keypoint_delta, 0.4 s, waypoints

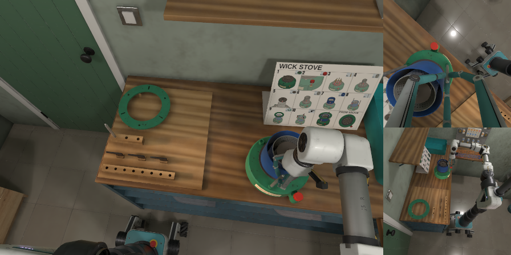R 270 819 215, 0 100 0, -100 0 -8, 7, tips 0 -9 200, 9 5 199, -9 5 199. Base. Camera 1893, -4 89 45, 100 4 0

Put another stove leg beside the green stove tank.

R499508500493499499507499500t500505499i493497497m507496497 B500500500
